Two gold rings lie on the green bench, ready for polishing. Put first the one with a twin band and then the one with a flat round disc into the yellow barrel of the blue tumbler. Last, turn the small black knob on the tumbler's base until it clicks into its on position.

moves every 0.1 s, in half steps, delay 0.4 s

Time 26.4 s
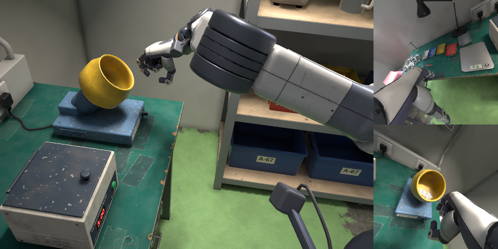C541 R489624435484599500414486550018t517524606i517570608m507543574r490540566l479539559e522554350 L518604266500600500592500538096t515512623i521394624m504394625r487393622l472396602e574564198

R508536508497536515500t500502500i500499500m500500501
R500538508499534515500t500500499i500498499m500500499
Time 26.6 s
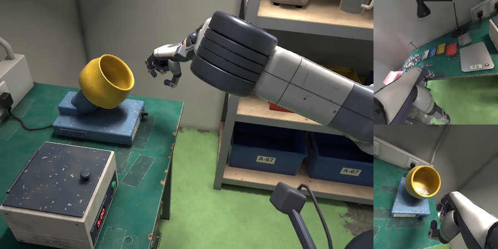C541 R493626436479598502422482560015t517526606i517568608m507543574r490540566l479539559e522554348 L518604266500600500592500538096t515512623i521394624m504394625r487393622l472396602e574564198

R496542509499536513500t500501500i500499500m500500501
R492544510497536513500i500498500m500500499
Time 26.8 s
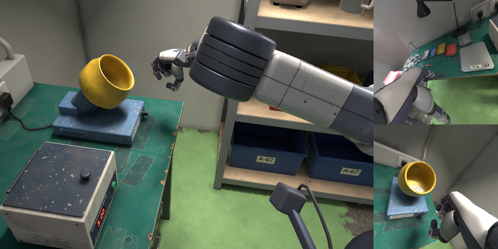C541 R495629437475597504432479570013t517527606i517566608m506543574r490540566l479539559e522555346 L518604266500600500592500538096t515512623i521394624m504394625r487393622l472396602e574564198

R490542508497534515500t500499501i500500501m500500501
R490542508499536515500t500500501e491548475
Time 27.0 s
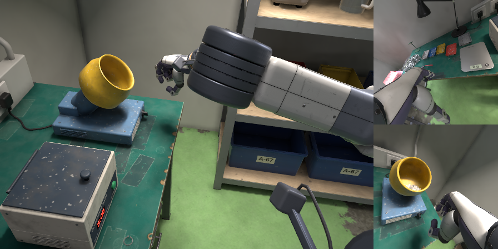C541 R495633438470595507443476579011t517528606i517565607m506543574r490540566l479539559e521558345 L518604266500600500592500538096t515512623i521394624m504394625r487393622l472396602e574564198

R490544508499536515500i500501500e489566470
R488544509497534515500e491574467
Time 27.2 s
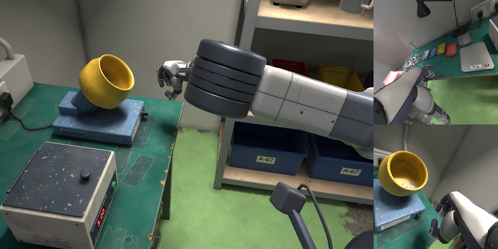C541 R494637439466594510456475586011t517529606i518565607m506543574r490540566l479539559e520561343 L518604266500600500592500538096t515512623i521394624m504394625r487393622l472396602e574564198

R488546509497536513500e495572468
R486548509497536513500e498568474
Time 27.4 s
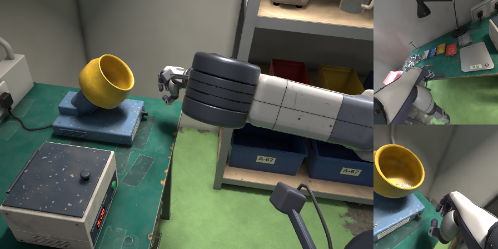C541 R493642440463592514468473591011t517529606i518564608m506543574r490540566l479539559e519565342 L518604266500600500592500538096t515512623i521394624m504394625r487393622l472396602e574564198

R479548509499534513500e501558485 Le500498500
R467552509500524510500e500550500
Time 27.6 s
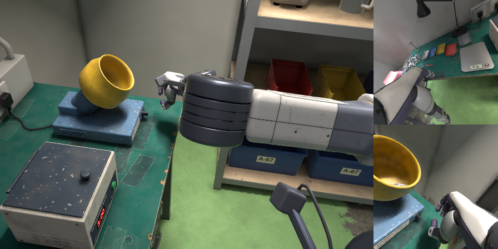C541 R492646442460590518482473595011t517529607i518565608m506543574r490540566l479539559e517571339 L518604266500600500592500538096t515512623i521394624m504394625r487393622l472396602e574564198

R457554508499514506500e500546510
R459540507e501534512
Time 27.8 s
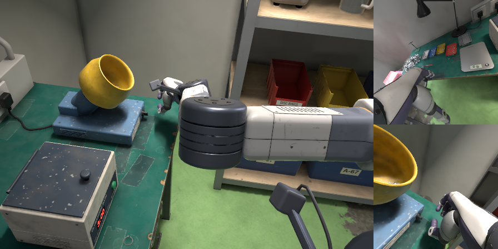C541 R490651443458588523496474596011t517529607i518565608m506543575r490540566l479539559e517580336 L518604266500600500592500538096t515512623i521394624m504394625r487393622l472396602e574564198

R470526504
R486514503
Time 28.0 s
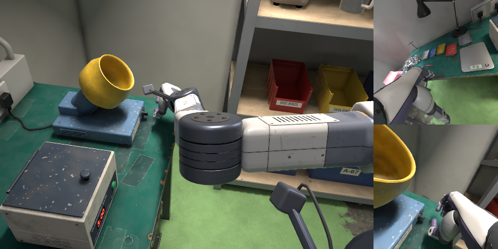C541 R488656444457586527509474596011t517529607i518565608m506543575r490540566l479539559e517586334 L518604266500600500592500538096t515512623i521394624m504394625r487393622l472396602e574564198

R494504501
hold
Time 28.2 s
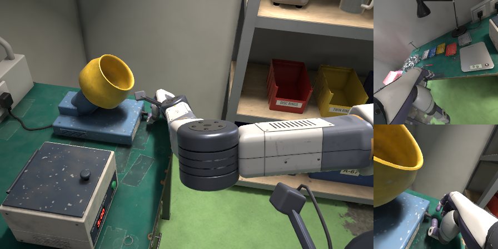C541 R483662445457585529513475596011t517529607i518565608m506543575r490540566l479539559e517591335 L518604266500600500592500538096t515512623i521394624m504394625r487393622l472396602e574564198

hold
hold
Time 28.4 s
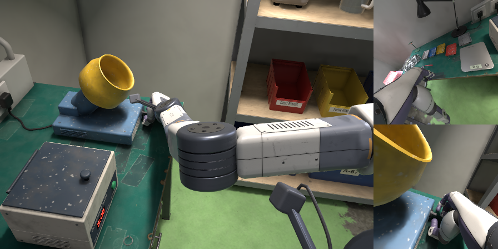C541 R480664445457585529513475596011t517529607i518565608m506543575r490540566l479539559e517593337 L518604266500600500592500538096t515512623i521394624m504394625r487393622l472396602e574564198

hold
hold
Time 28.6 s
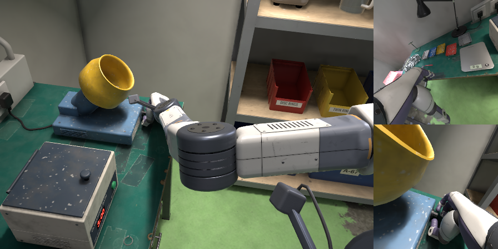C541 R480665445457585529513475596011t517529607i518565608m506543575r490540566l479539559e517594337 L518604266500600500592500538096t515512623i521394624m504394625r487393622l472396602e574564198

hold
hold
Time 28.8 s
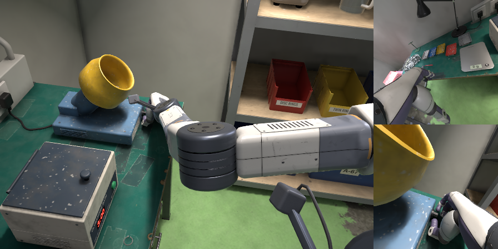C541 R480665445457585529513475596011t517529607i518565608m506543575r490540566l479539559e517594337 L518604266500600500592500538096t515512623i521394624m504394625r487393622l472396602e574564198

hold
hold
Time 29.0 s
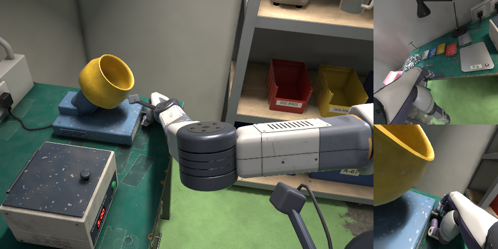C541 R480665445457585529513475596011t517529607i518565608m506543575r490540566l479539559e517594337 L518604266500600500592500538096t515512623i521394624m504394625r487393622l472396602e574564198

hold
hold
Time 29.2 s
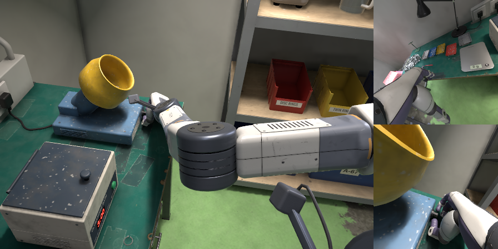C541 R480665445457585529513475596011t517529607i518565608m506543575r490540566l479539559e517594337 L518604266500600500592500538096t515512623i521394624m504394625r487393622l472396602e574564198

hold
R500500500498502500500t500505500i500495500
R502500500496502501500
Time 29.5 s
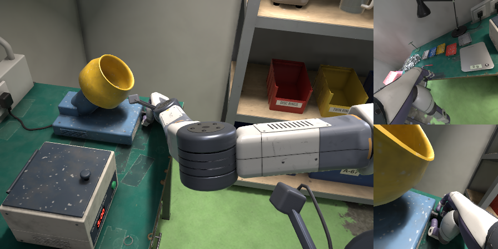C541 R480665445457585529513475596011t517529607i518565608m506543575r490540566l479539559e517594337 L518604266500600500592500538096t515512623i521394624m504394625r487393622l472396602e574564198

R502500500494502501500
R500500500492500502500i500495500
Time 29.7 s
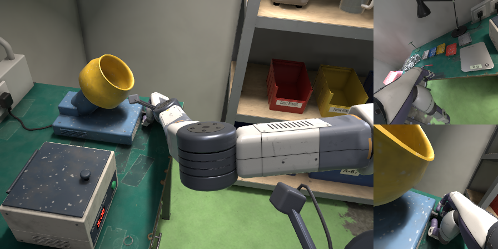C541 R480665445457585529513475596011t517529607i518565608m506543575r490540566l479539559e517594337 L518604266500600500592500538096t515512623i521394624m504394625r487393622l472396602e574564198

R498500502492500502500t500501500i500495500
R500500502490500502500t500499500i500495500
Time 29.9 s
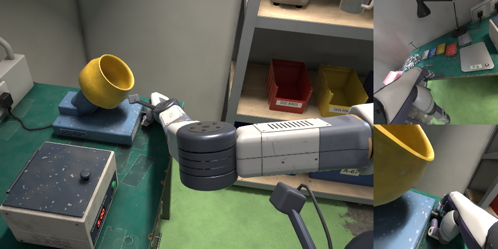C541 R480665445457585528514475596009t517530607i518564608m506543575r490540566l479539559e517593338 L518604266500600500592500538096t515512623i521394624m504394625r487393622l472396602e574564198

R500500500484500503500t500499499i500499499m500500499
R500502500479500507500t501502498i501497497m500500497r500500498l500500498
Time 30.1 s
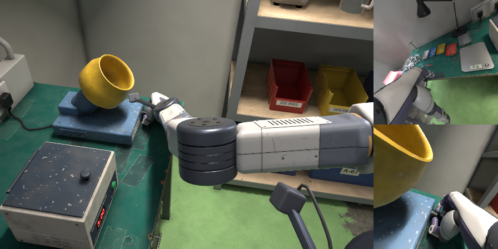C541 R480665445456586527514477596004t517533607i518561608m506543575r490540566l479539559e516591339 L518604266500600500592500538096t515512623i521394624m504394625r487393622l472396602e574564198

R500502500472498510500t501506496i501494495r500500497l500500497
R500502502466498512500t501507496i502492495m500500497l501500497
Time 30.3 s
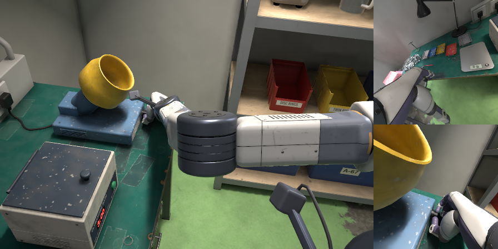C541 R480664445456586524514480597002t517534607i518559608m506543575r490540566l479539559e516589341 L518604266500600500592500538096t515512623i521394624m504394625r487393622l472396602e574564198

R500500502464500512500m500500497r500500497l501501497
R500498500464502512500t500505498i501491496m500500497r500500497
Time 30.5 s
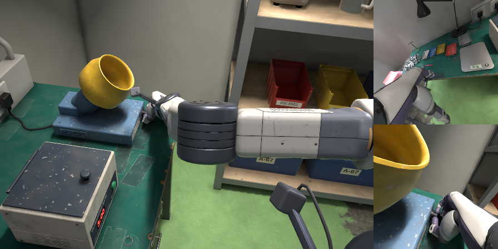C541 R480664445455587520515485598002t517534607i518558609m506543574r490540566l479539559e516584344 L518604266500600500592500538096t515512623i521394624m504394625r487393622l472396602e574564198

R500498500464502512500t500501500i501494498m500500497l500500498
R500498502464500512500t500499502i501496499m500500497r500500497l500500498
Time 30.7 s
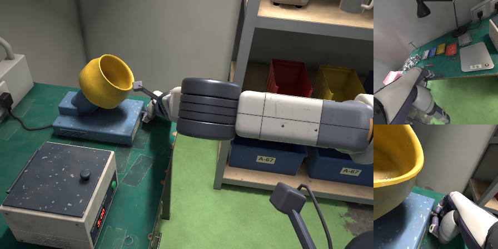C541 R480665445452587511515495599001t518535605i518558607m506543572r490540564l479539558e517577351 L518604266500600500592500538096t515512623i521394624m504394625r487393622l472396602e574564198

R500498502468500511500t500500501i501495498m500500497l500500498
R500498502472502510500t499499501i500496498m500500497r499500497l500501498
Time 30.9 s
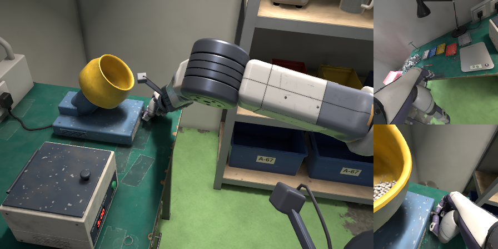C541 R480665445448585500515509598000t518538604i519557607m506543571r491540563l479539556e520568362 L518604266500600500592500538096t515512623i521394624m504394625r487393622l472396602e574564198

R500498500475502509500t499502500i500495498m500500497r499501498
R500500498477502509500m500501498l500501499
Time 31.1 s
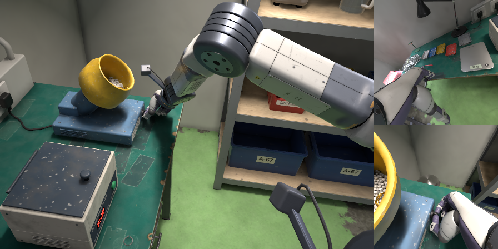C541 R480665445444582489515523596000t518538604i519557607m507543569r491540561l479540555e526559376 L518604266500600500592500538096t515512623i521394624m504394625r487393622l472396602e574564198

R499500496483502506500l500501499
Rt500503499i501494497m500501499r500501499
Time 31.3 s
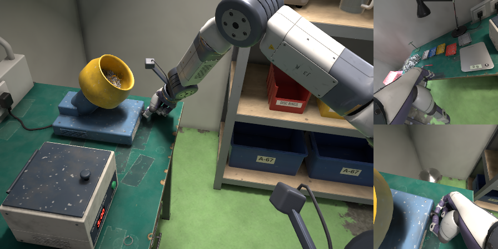C541 R480664445441578479514535593000t518537605i519556608m507544567r491540559l479540553e537554393 L518604266500600500592500538096t515512623i521394624m504394625r487393622l472396602e574564198

R499500496498500500500
Rt501504498i502492496r500501499
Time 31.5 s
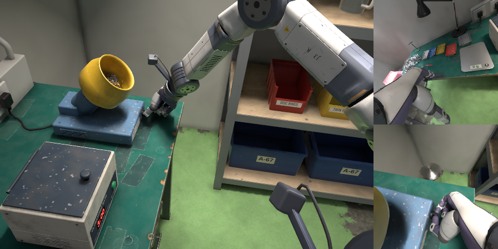C541 R480664445438573473513544589000t518537605i519556608m507544565r490540558l479540552e549555406 L518604266500600500592500538096t515512623i521394624m504394625r487393622l472396602e574564198

Rt501505497i502491495r500501499
Rt501506497i502490495
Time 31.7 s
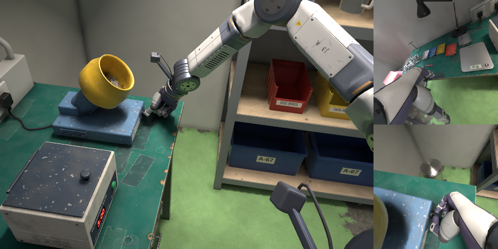C541 R480664444436570468513550585000t517537605i519556608m507544564r490541557l478541552e558558414 L518604266500600500592500538096t515512623i521394624m504394625r487393622l472396602e574564198

Rr500501499
hold
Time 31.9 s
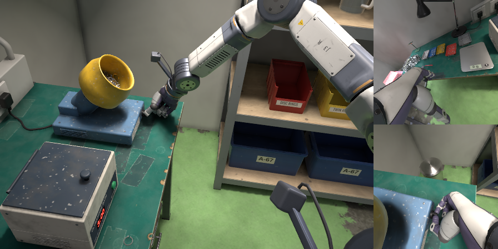C541 R479664444436570468513551585000t518537605i519556608m507545563r490541557l478541552e559559415 L518604266500600500592500538096t515512623i521394624m504394625r487393622l472396602e574564198

Rt500504498i500493496
Rt500501500i500498499
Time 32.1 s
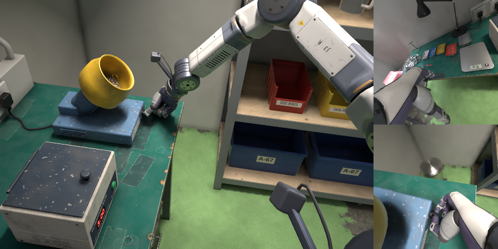C541 R480664444436570467513551585000t518538605i520556608m507545563r490542556l478541551e559559415 L518604266500600500592500538096t515512623i521394624m504394625r487393622l472396602e574564198

Rt500499500i500501500
Rt500496500i500503500
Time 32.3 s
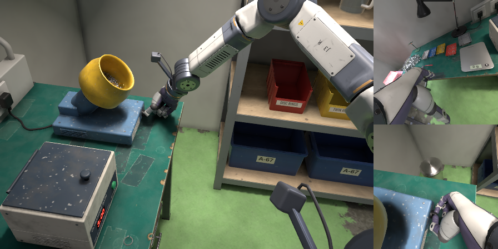C541 R480665444436570468513551585000t518538605i520556608m507545563r490542556l478541551e559559415 L518604266500600500592500538096t515512623i521394624m504394625r487393622l472396602e574564198

Rt500494501i500506500m500500501r500499501
Rt500494501i499507500m500499505r500497503l500499504
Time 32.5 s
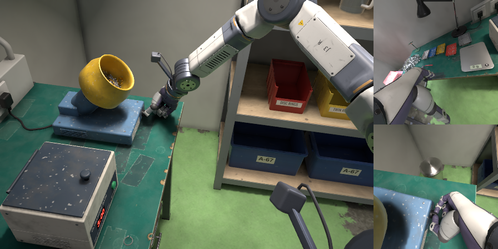C541 R480664444436570468513551585000t518538605i520556608m507545563r490543556l478541551e559559415 L518604266500600500592500538096t515512623i521394624m504394625r487393622l472396602e574564198

R500498502500500500500t499496501i498506500m500498507r500498506l500499503
Ri498502500m500499507l500498506
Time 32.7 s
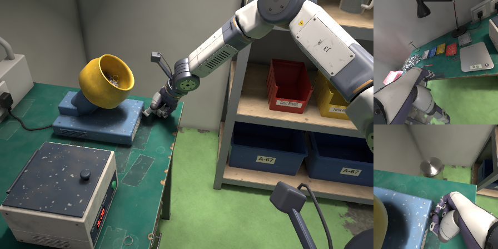C541 R480664444436569467513551585000t518538605i520557608m507545563r490543556l478541551e559559415 L518604266500600500592500538096t515512623i521394624m504394625r487393622l472396602e574564198

R504498501t499492501i498506500m500500506r500500503l501499504
R516488499t497486501i498512500r500500502l501499504
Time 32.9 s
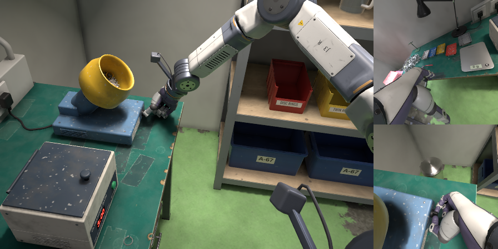C541 R479664444436569467512551585003t518535605i520560608m507545563r490542556l478541551e559559415 L518604266500600500592500538096t515512623i521394624m504394625r487393622l472396602e574564198

R530472496504500499500r500500502
R548454494514500499500t498492500m500500501r500500502
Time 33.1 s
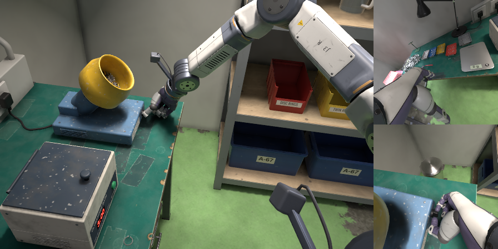C541 R479664444436569467512551585008t518531606i519564608m507543568r490540559l478541554e559559415 L518604266500600500592500538096t515512623i521394624m504394625r487393622l472396602e574564198

R563444490522500497500t501497500r500500502l500500501e401406358
R570438483527500494500r500500502e394430337
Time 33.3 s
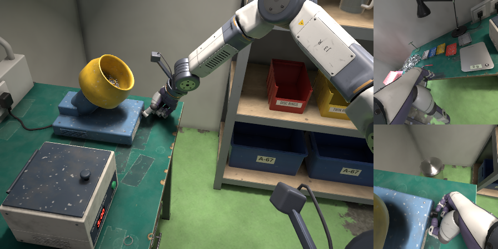C541 R480664444436569467512552585010t517530606i518565608m507543571r490540562l478539557e559559415 L518604266500600500592500538096t515512623i521394624m504394625r487393622l472396602e574564198

R568436485528500496500r500500502e418460350
R555448490524500497500e449480388
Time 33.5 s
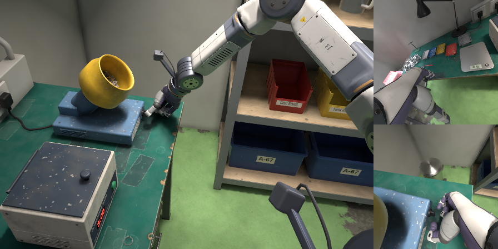C541 R482662444436570468512551585025t516520607i516575608m507543573r490540563l479539559e559554413 L518604266500600500592500538096t515512623i521394624m504394625r487393622l472396602e574564198

R542462495518500498500e472492426
R522480497e486496464
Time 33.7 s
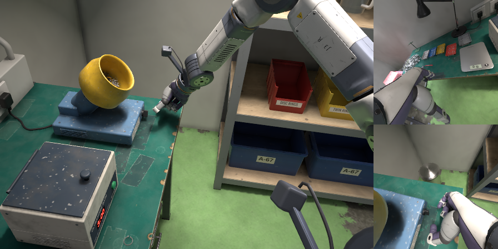C541 R489656443436573474513544589028t515517607i516577608m507543574r490540564l479539559e549544399 L518604266500600500592500538096t515512623i521394624m504394625r487393622l472396602e574564199

Re495498489
hold
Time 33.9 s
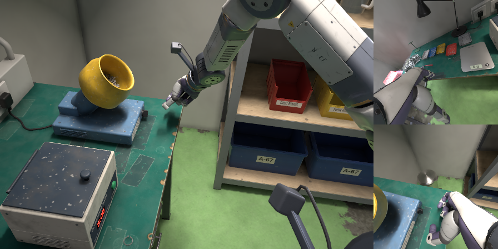C541 R497649441438576482514534593029t516517607i516577608m507543574r490540565l478539560e540539382 L518604265500600500592500538096t515512623i521394624m504394625r487393622l472396602e574564198

hold
hold
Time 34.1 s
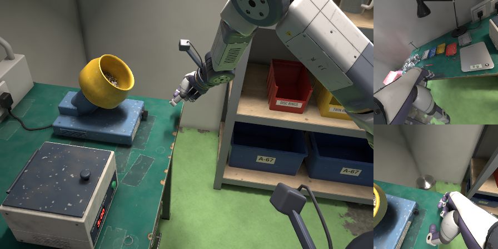C541 R502645441438578487514527595029t516517607i516577608m507543574r490540566l479539560e536538374 L518604266500600500592500538096t515512623i521394624m504394625r487393622l472396602e574564198

hold
hold
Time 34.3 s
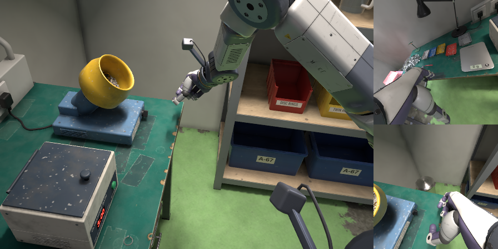C541 R502644441438578488514526596029t516517607i516577608m507543574r490540566l479539560e535538372 L518604266500600500592500538096t515512623i521394624m504394625r487393622l472396602e574564198

hold
hold
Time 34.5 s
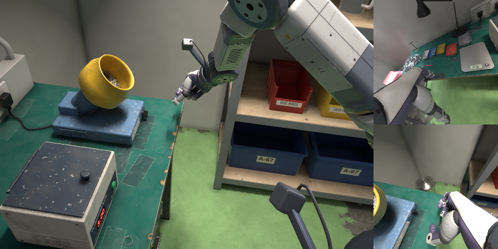C541 R502644441438578488514526595029t516517607i516577608m507543574r490540566l479539560e536538372 L518604266500600500592500538096t515512623i521394624m504394625r487393622l472396602e574564198

hold
hold
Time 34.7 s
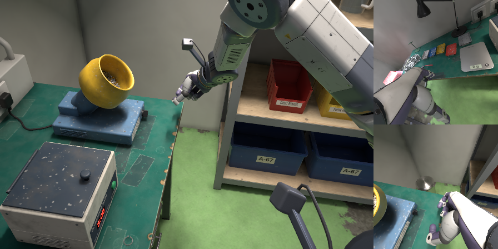C541 R502644441438578488514526595029t516517607i516577608m507543574r490540566l479539560e536538372 L518604266500600500592500538096t515512623i521394624m504394625r487393622l472396602e574564198

hold
hold
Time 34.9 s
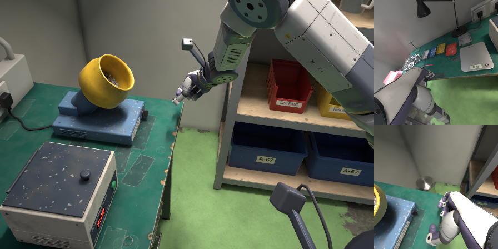C541 R502644441438578488514526595029t516517607i516577608m507543574r490540566l479539560e536538372 L518604266500600500592500538096t515512623i521394624m504394625r487393622l472396602e574564198

hold
hold
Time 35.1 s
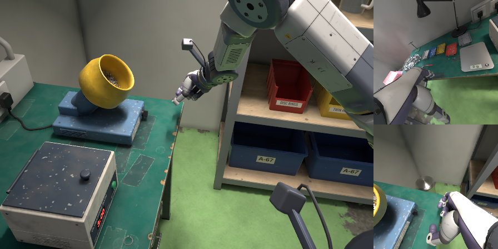C541 R502644441438578488514526595029t516517607i516577608m507543574r490540566l479539560e536538372 L518604266500600500592500538096t515512623i521394624m504394625r487393622l472396602e574564198

hold
hold
